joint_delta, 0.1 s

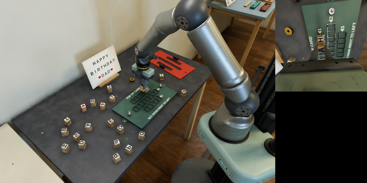R joints 34 34 -32 114 27 40 67, 271 -405 63, -1 0 -100, -50 87 0, 21. Torso joints 487. Base. Camera 594 367 786, -26 -69 -68, -93 36 0

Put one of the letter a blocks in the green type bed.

R510516512503514481488479 B500500500
